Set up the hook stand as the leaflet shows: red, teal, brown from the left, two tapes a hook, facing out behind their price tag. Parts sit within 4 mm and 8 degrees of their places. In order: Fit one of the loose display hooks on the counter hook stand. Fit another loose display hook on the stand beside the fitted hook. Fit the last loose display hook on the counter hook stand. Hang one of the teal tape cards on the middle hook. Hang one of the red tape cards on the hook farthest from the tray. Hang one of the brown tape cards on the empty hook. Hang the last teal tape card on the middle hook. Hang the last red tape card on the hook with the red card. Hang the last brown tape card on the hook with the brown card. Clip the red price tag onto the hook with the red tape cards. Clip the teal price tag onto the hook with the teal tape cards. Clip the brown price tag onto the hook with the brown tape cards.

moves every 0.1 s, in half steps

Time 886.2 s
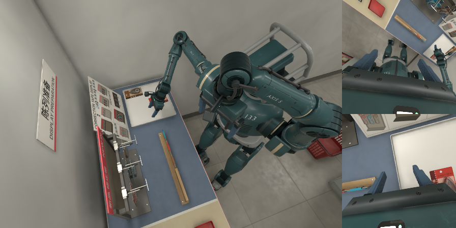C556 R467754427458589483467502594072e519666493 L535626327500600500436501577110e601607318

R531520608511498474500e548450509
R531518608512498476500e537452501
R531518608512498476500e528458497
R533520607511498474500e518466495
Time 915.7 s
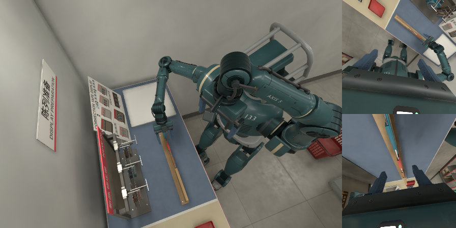C556 R493753370518582446595500532070e494695473 L535626327500600499436501577110e601607318

R504514500500500500497
R507528501
R507538501500500500497
R504542500500500500497
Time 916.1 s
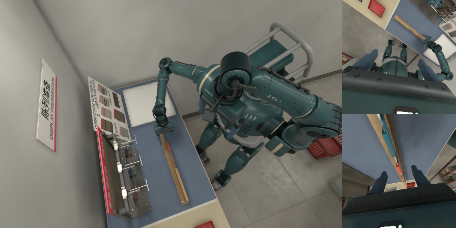C556 R494759370518582446595500532064e494697472 L535626327500600499436501577110e601607318

R502540499500500500497
R500532500500500500497
R500518500500500500497
R500506500500500500497
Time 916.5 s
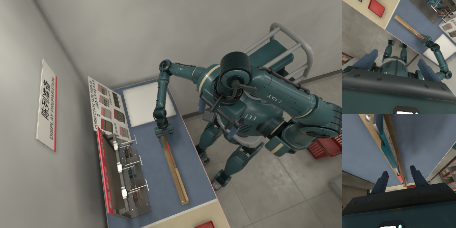C556 R494765370518582446595500532060e495700471 L535626327500600499436501577110e601607318

R500500500500500500497
R500500500500500500497
R500500500500500500497
R500500500500500500497
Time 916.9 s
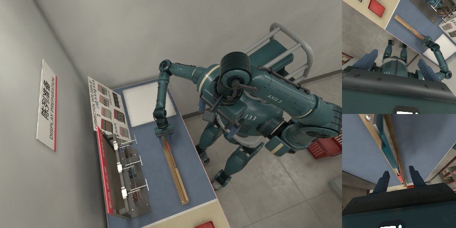C556 R494765370518582446595500532052e495701471 L535626327500600499436501577110e601607318

R500500500500500500497
R500500500500500500497
R500500500500500500497
R500500500500500500497
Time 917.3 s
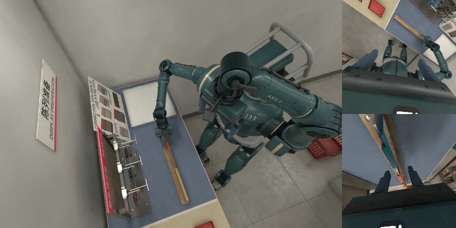C556 R494765370518582446595500532046e495701471 L535626327500600499436501577110e601607318

R500500500500500500497
R500500500500500500497
R500500500500500500497
R500500500500500500497
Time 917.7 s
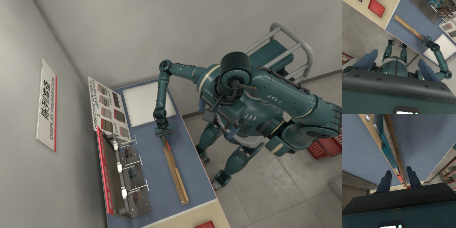C556 R494765370518582446595500532040e495701471 L535626327500600499436501577110e601607318

R500500500500500500497
R500500500500500500497
R500500500500500500497
R500500500500500500497
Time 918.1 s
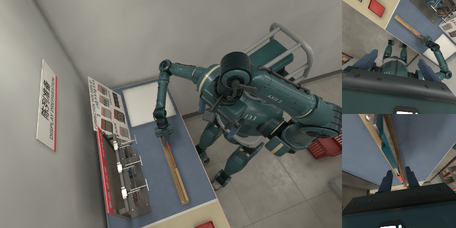C556 R494765370518582446595500532034e495701471 L535626327500600499436501577110e601607318

R500500500500500500497
R500500500500500500497
R500500500500500500497
R500500500500500500497
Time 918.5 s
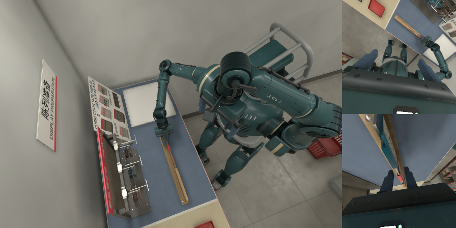C556 R494765370518582446595500532028e495701471 L535626327500600499436501577110e601607318

R500500500500500500497
R500500500500500500497
R500500500500500500497
R500500500500500500497
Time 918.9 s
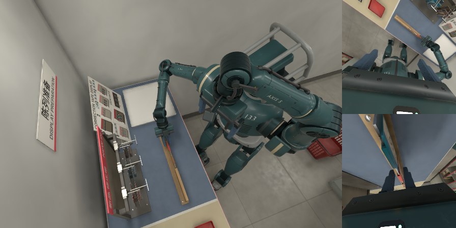C556 R494765370518582446595500532022e495701471 L535626327500600499436501577110e601607318

R500500500500500500497
R500500500500500500497
R500500500500500500497
R500500500500500500497
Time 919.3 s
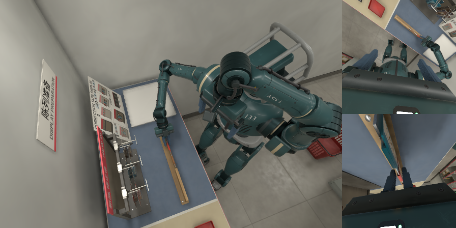C556 R494765370518582446595500532016e495701471 L535626327500600499436501577110e601607318

R500500500500500500497
R500500500500500500497
R500500500500500500497
R500500500500500500497
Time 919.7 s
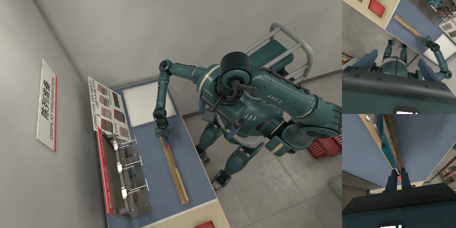C556 R494765370518582446595500532010e495701471 L535626327500600499436501577110e601607318

R500500500500500500497
hold
R503500501500500500497
hold
